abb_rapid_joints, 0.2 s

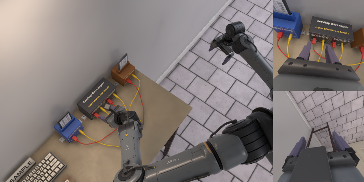R joints 17 -5 -7 88 11 -101 77, 536 -163 963, 6 9 -99, -98 -18 -7, 94. L joints 17 75 -59 101 0 -43 -81, 492 512 956, 67 31 -67, 43 -90 0, 49. Torso joints 577. Base. Camera -33 632 2144, 42 -23 -88, -45 -89 2
T_ROB_R: MoveAbsJ [17.2,-4.7,-7.1,87.7,11.0,-101.4,77.0], vmax, fine, tool0;
T_ROB_R: g_MoveTo 94.0;
T_ROB_L: MoveAbsJ [17.3,74.7,-58.8,101.3,0.0,-42.9,-80.6], vmax, fine, tool0;
T_ROB_L: g_MoveTo 48.8;
Set_torso [577.1];
Set_base [0.0,0.0,0.0];

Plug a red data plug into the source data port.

T_ROB_L: MoveAbsJ [16.6,77.7,-58.2,111.2,-1.1,-50.2,-78.5], vmax, fine, tool0;
T_ROB_L: g_MoveTo 56.8;
